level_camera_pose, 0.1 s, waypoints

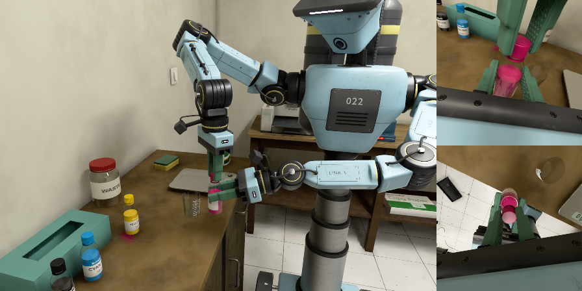R -8 327 700, 1 100 0, -43 0 90, 22. L -12 383 700, -96 26 3, 3 0 100, 36. Camera 500, 0 33 94, 100 0 0
R498582425501600500457500590022 L497596425404526503503500600036

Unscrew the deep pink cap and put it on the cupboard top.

R498582425501600501410501543000 L497596425404526503503501600026
